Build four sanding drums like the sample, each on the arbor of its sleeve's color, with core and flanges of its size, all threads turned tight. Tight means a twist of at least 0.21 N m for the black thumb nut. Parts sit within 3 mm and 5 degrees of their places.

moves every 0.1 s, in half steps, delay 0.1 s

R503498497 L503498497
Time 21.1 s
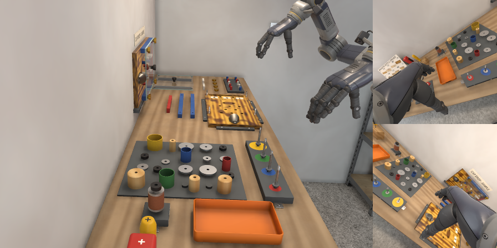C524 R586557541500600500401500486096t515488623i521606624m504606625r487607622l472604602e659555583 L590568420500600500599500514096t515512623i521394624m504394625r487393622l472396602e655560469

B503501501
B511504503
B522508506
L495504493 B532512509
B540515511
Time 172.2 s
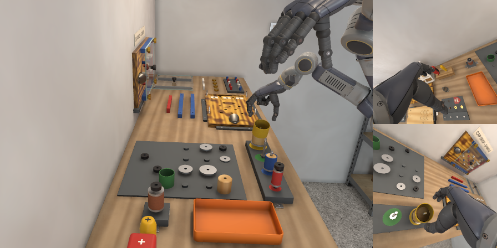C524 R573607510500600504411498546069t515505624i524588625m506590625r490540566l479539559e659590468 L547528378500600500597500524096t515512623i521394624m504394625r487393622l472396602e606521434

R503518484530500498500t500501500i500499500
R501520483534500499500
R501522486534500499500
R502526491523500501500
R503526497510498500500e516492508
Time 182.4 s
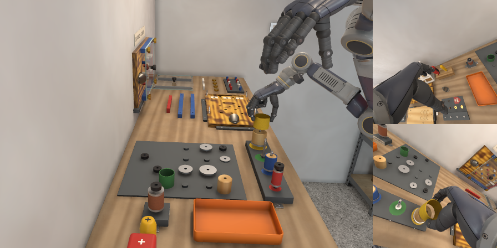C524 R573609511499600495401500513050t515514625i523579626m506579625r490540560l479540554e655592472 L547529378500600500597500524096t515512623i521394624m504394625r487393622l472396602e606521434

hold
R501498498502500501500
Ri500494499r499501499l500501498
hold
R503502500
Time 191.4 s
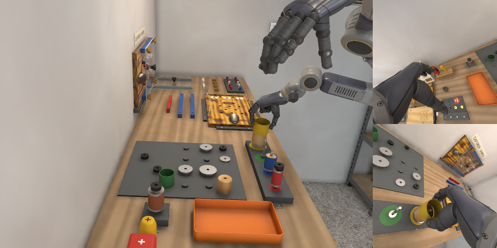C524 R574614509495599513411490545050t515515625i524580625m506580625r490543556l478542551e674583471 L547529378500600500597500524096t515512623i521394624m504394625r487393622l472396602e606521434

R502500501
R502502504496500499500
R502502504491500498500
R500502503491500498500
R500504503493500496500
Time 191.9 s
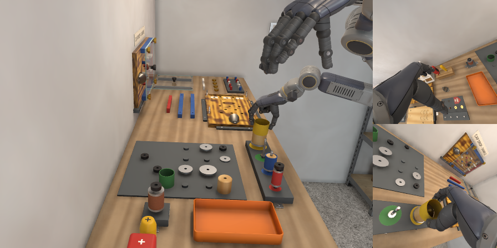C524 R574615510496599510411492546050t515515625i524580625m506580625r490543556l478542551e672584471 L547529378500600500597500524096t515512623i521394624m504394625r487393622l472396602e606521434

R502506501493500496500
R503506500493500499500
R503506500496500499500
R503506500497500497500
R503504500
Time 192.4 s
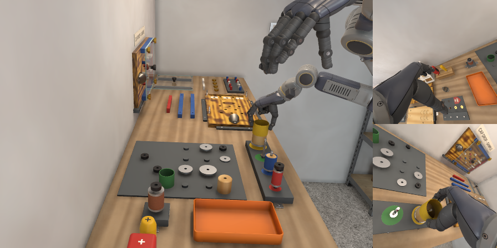C524 R574616511498600504411496546050t515515625i524580625m506580625r490543556l478542551e669586471 L547529378500600500597500524096t515512623i521394624m504394625r487393622l472396602e606521434

hold
hold
hold
R501504498
R501512498
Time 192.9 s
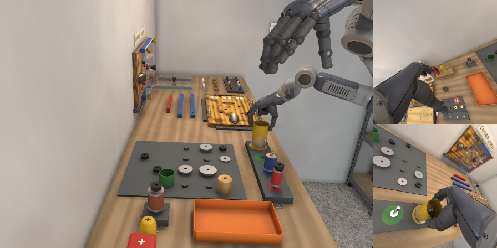C524 R574617511498600503411497546050t515515625i524580625m506580625r490543556l478542551e669586472 L547529378500600500597500524096t515512623i521394624m504394625r487393622l472396602e606521434

R504518498
R504522498
R503524500
R503524500
R501520498
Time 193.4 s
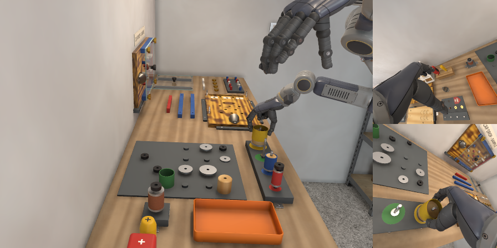C524 R574622511498600503411497546050t515515625i524580625m506580625r490543556l478542551e670585471 L547529378500600500597500524096t515512623i521394624m504394625r487393622l472396602e606521434

R501514498
R503508500
Ri499494499
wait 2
Rt500506500i499497500m500497500
R501496498t500499500i500500501m500499500
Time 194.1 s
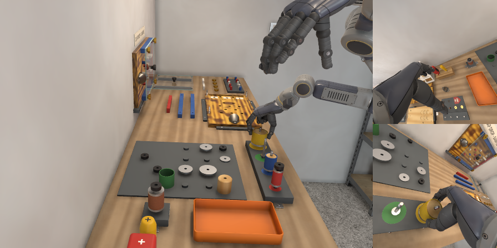C524 R574625511498600503411497546050t515515625i524580625m506580625r490543556l478542551e671585471 L547529378500600500597500524096t515512623i521394624m504394625r487393622l472396602e606521434

Rt500499500i500501500m500501500
R501492498t500497500i500503500m500503500
R503470500t500497500i500504500m500504500
R498448496t500492500i500508500m500508500r500499502l500499501
R476442478500506500500i500505500m500506500r500496504l500500503
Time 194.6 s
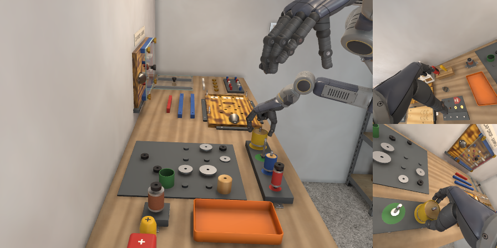C524 R574621511498600503411497546058t515511625i524585626m506584626r490543556l478542551e670585471 L547528378500600500597500524096t515512623i521394624m504394625r487393622l472396602e606521434

R453450456498510499500r500499505l500499504
R432470441498510499500r500499503
R421490433500510500500r500501504l501498505
R418504430500510500500l501498503
R420510430497510500500t500501500r500501503l501499503
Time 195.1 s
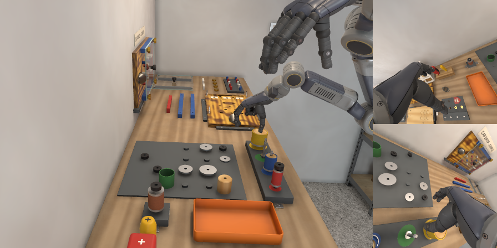C524 R557613497499600502416498554069t515504625i524589626m506589626r490541562l478540557e654593478 L547529378500600500597500524096t515512623i521394624m504394625r487393622l472396602e606521434

R422520431497510500500r500500502
R422528431500510500500l500500501
R424532432500510500500r500499501l500500501
R425532434497510500500r500499501
R433528440497510500500
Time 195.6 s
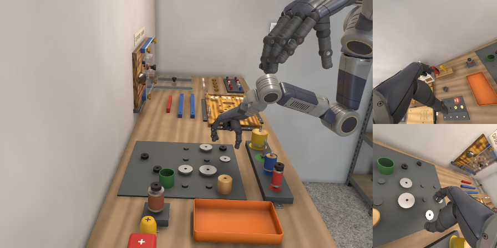C524 R535620478500600501421499562068t515505625i524589626m506589626r490541565l479539559e630596482 L547528378500600500597500524096t515512623i521394624m504394625r487393622l472396602e606521434

R441524449499508502500
R458518463499506502500
R476510475
R492504488500502500500
hold
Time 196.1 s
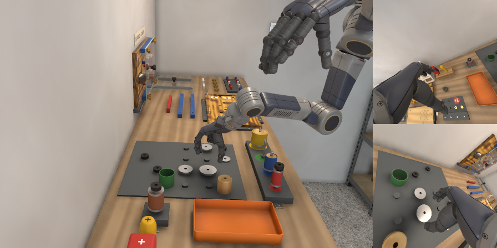C524 R522625468500600500425500566068t515505625i524589626m506589626r490540566l479539560e614594480 L547529378500600500597500524096t515512623i521394624m504394625r487393622l472396602e607521434

R503498500
hold
R503502500t500501500i500499500m500499500
R503518500t500502500m500498500
R503536500t500501500m500499500
R503550500t500502500i500498500m500498500
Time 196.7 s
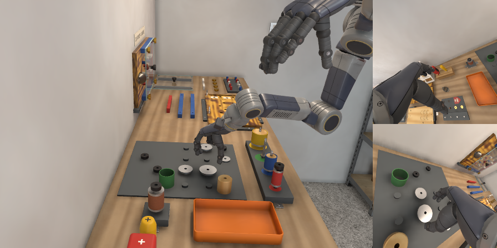C524 R522627468500600501425500566067t515506625i524588626m506588626r490540566l479539560e614594480 L547529378500600500597500524096t515512623i521394624m504394625r487393622l472396602e607521434

R503554500t500500499i500499500m500500499
R503542500t500503500i500499500m500498500
R503524500t499499500i500501500m500501500
R503508500
R503502500
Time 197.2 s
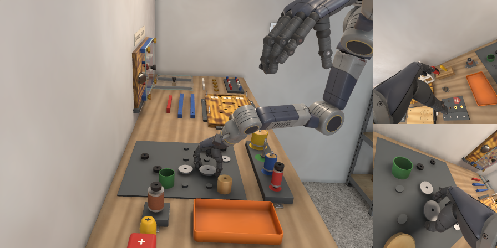C524 R522639468500600500425500567064t515508625i524587626m506586625r490540566l479539560e616595480 L547529378500600500597500524096t515512623i521394624m504394625r487393622l472396602e607521434

Rt500499500
hold
hold
hold
R501496498
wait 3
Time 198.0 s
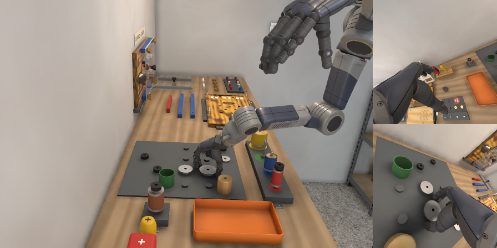C524 R522639468500600501425500567066t515506625i524588626m506587625r490540566l479539560e616595480 L547529378500600500597500524096t515512623i521394624m504394625r487393622l472396602e607521434

Rt500507500i500492500m500495500
R503496500t500509500i500490500
Rt500503500i500496500m500495500
R503500500t500503500i500497500m500495500
R501500498t500501500m500499500
R501498498t500506499i500496499m500498499r500500498l500500498
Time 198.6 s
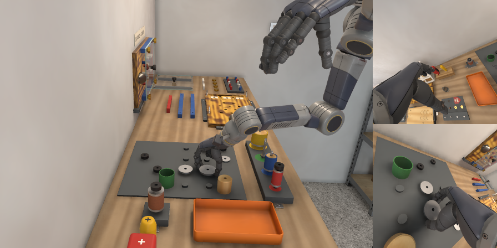C524 R522639468500600501425500567053t515512625i524580626m506581625r490540566l479539560e616595480 L547529378500600500597500524096t515512623i521394624m504394625r487393622l472396602e607521434

Rr500500497l501500497
Rt501506499i500495499m500497499
Rt501506500m500497500r500500497l501501497
Ri499495500r500500497
R503496500l500500498
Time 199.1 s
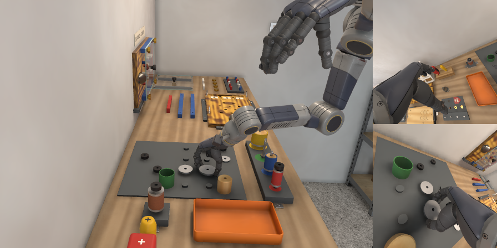C524 R522639468500600501425500567050t515514624i524579625m506579625r490540562l479540556e616595480 L547529378500600500597500524096t515512623i521394624m504394625r487393622l472396602e607521434

R503490500r500501498l500500498
R503482500
R503466500
R503448500r499501499l500501499
R509426505500496500500
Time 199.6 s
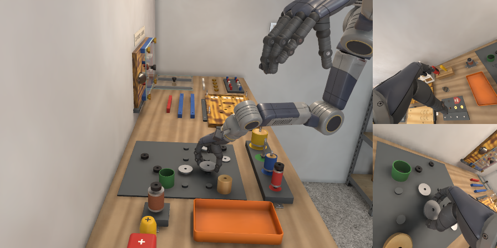C524 R522633468500600501425500567050t515513625i524578625m506579625r490541559l479540554e615594480 L547529378500600500597500524096t515512623i521394624m504394625r487393622l472396602e607521434

R518412512500494500500
R537420528500492500500
R555438543500490500500
R570462557500490500500
R576484562500490500500
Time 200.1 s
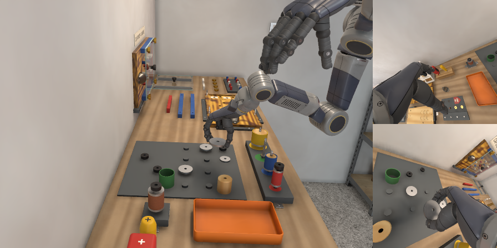C524 R531614475500600500421500561050t515513625i524578625m506579625r490542559l478541553e620595481 L547529378500600500597500524096t515512623i521394624m504394625r487393622l472396602e607521434

R579496562500492500500
R579498562500492500500
R577500563501490498500
R577500563501490498500
R579500562500490500500
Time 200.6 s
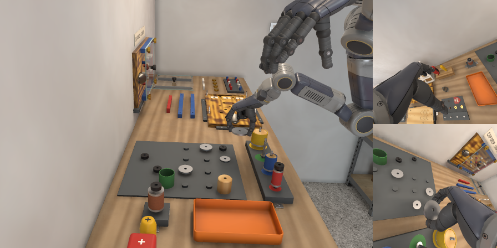C524 R552613493500600500416500553050t515513625i524578625m506579625r490542559l478541553e644595480 L547528378500600500597500524096t515512623i521394624m504394625r487393622l472396602e606521434

R579500562500492500500
R571500558500492500500
R560500549500492500500
R545500534
R528498520503498500500
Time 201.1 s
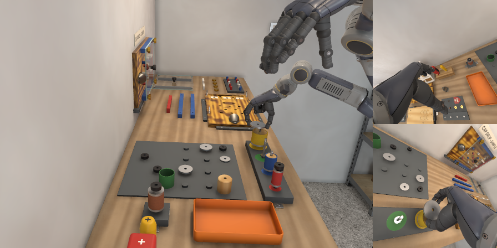C524 R571614509500600500412500547050t515513625i524578625m506579625r490542559l478541553e662589473 L548528378500600500597500524096t515512623i521394624m504394625r487393622l472396602e606521434

R514498509
hold
hold
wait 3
R504500498t499507499
R504502498
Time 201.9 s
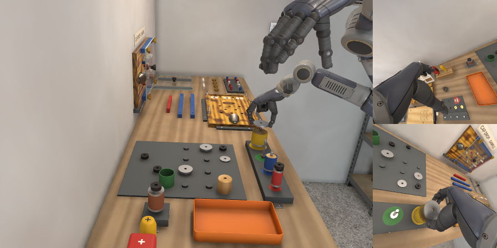C524 R573614511500600501411500546050t515513625i524578625m506579625r490542559l478541553e665588471 L547529378500600500597500524096t515512623i521394624m504394625r487393622l472396602e606521434

hold
hold
hold
R503504500t501506500
R503510500
R503514500
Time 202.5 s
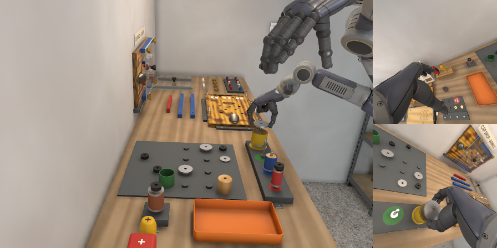C524 R573614511500600501411500546050t514514624i524578625m506579625r490542559l478541553e665588471 L547529378500600500597500524096t515512623i521394624m504394625r487393622l472396602e606521434

R504512498
R501512498
R501514498
R503514500
R503512500
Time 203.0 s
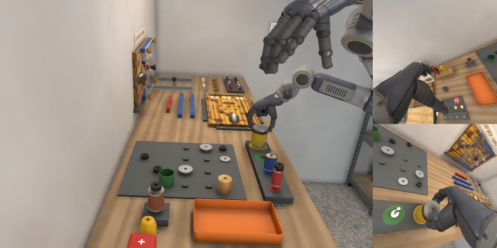C524 R573619511500600501411500546050t514513625i524578625m506579625r490542559l478541553e667587471 L547528378500600500597500524096t515512623i521394624m504394625r487393622l472396602e606521434

R504508498t502507500
R503504497
R501502498
hold
hold
